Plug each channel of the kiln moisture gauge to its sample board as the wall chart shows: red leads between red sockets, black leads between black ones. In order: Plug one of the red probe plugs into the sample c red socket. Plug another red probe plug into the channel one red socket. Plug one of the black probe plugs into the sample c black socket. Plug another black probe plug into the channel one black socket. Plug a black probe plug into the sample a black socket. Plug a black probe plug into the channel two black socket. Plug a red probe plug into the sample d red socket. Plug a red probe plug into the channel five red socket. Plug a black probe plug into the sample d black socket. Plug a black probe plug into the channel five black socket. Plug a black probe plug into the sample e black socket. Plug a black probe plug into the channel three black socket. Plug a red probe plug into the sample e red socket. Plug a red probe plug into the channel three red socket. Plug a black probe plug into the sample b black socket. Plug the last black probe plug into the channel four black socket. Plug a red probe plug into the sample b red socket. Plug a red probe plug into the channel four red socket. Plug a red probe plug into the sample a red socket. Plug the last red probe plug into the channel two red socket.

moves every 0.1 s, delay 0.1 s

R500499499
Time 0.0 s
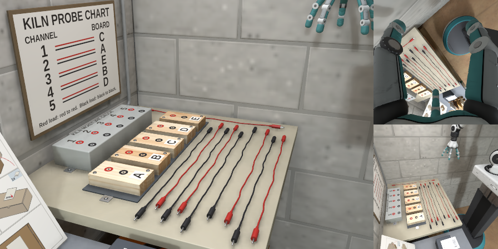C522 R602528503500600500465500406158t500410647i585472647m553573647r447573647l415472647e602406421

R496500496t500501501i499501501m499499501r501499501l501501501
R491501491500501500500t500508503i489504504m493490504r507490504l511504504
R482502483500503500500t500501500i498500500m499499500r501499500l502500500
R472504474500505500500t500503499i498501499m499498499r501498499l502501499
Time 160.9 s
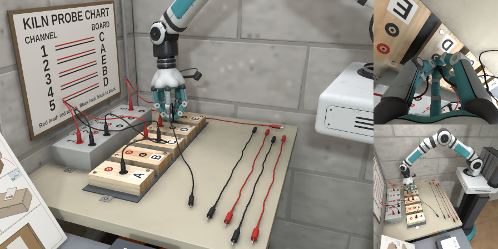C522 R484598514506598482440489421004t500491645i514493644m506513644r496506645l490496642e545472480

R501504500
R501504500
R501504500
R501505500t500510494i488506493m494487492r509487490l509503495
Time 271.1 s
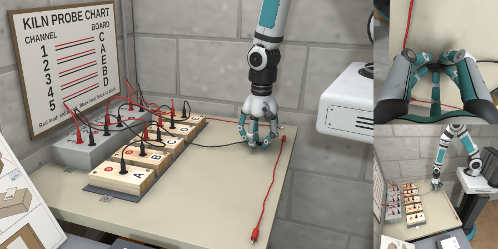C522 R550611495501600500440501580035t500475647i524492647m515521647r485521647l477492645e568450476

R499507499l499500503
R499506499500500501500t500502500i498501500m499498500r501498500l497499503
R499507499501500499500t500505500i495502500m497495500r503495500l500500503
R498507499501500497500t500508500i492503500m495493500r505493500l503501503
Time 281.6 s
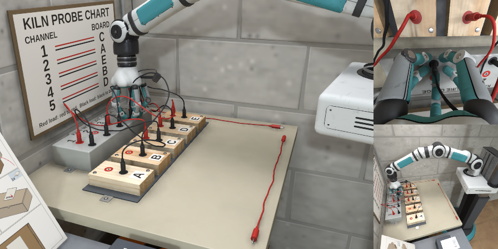C522 R452596517502599488403499475036t500473647i524492647m514520646r485521646l477493646e533493478

R501481500t500501500r500500501
R501470500501500500500t500503500r501499500l501500500
R502461500503500500500l503501499
R502456499503500501500
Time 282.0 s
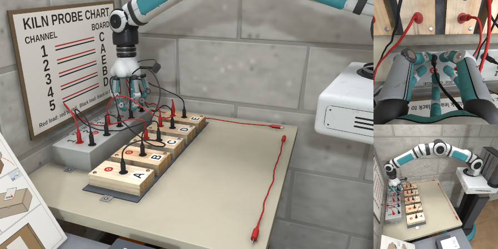C522 R452587517502599490403499475035t500474647i524492646m514520647r485521647l474492648e534489477

R501454500503500501500r501499500
R500452501503500500500
R498445503504500501500
R496439504505500503500l499500500
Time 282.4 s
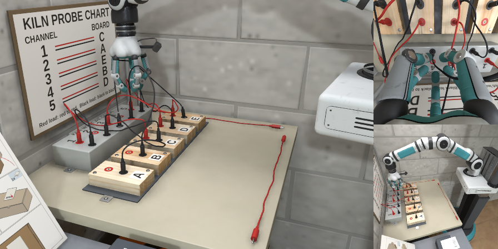C522 R454570516504600493403502475031t500475647i524492646m514520647r487516646l479492646e538477473

R495436505505499504500r498505501l497500500
R502458500503499500500r499502500l499500500
R501471501503500500500
R501481500
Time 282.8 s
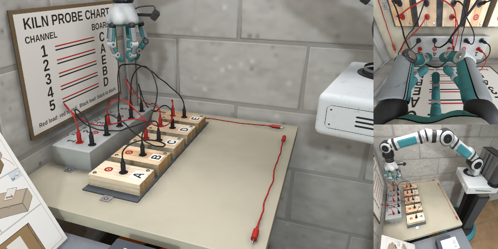C522 R452549517500600499403500475034t500475647i524492646m514520647r485521647l476492646e541470471

R502490500
hold
hold
hold
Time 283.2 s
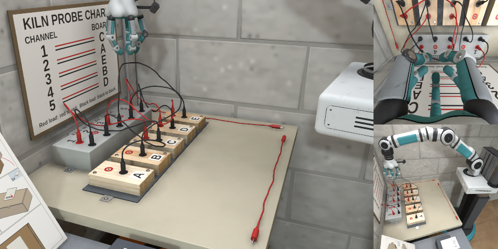C522 R452545517500600500403500475034t500475647i524492646m514520647r485521647l476492647e542468470

hold
hold
hold
hold
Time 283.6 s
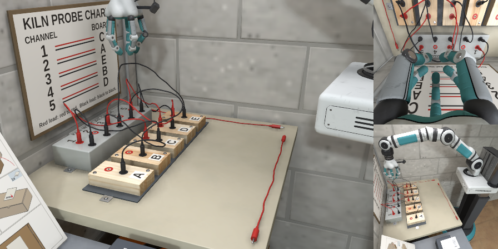C522 R452546517500600500403500475034t500475647i524492646m514520647r485521647l476492647e542468470

hold
hold
hold
hold
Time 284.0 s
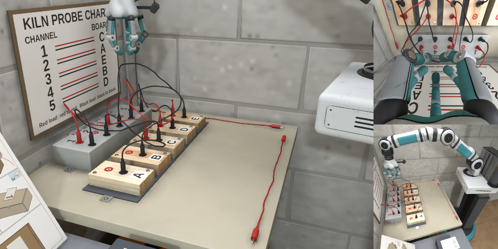C522 R452546517500600500403500475034t500475647i524492646m514520647r485521647l476492647e542469470

hold
hold
hold
hold
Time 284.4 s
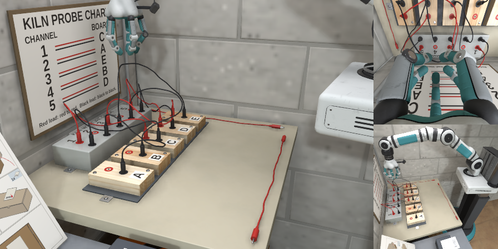C522 R452546517500600500403500475034t500475647i524492646m514520647r485521647l476492647e542469470

hold
R502499500
hold
R503499497
